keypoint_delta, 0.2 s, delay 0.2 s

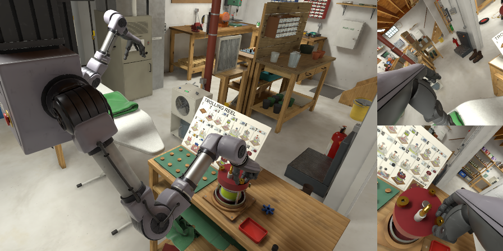R 247 647 710, 0 100 -1, 80 1 60, 21, tips 16 30 124, 22 65 125, 5 66 125, -11 40 60, -27 38 55. L -272 390 1379, 0 100 0, -73 0 -68, 96, tips 15 12 123, 26 -105 124, 5 -106 125, -16 -106 122, -40 -102 103. Base. Camera 805, 4 51 86, 100 -7 0

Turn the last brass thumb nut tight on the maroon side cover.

R499499497531500483468500524t499499501i500501500m500499500r500500506l500499504 L500500500500500501500500501t500500500 B500500500
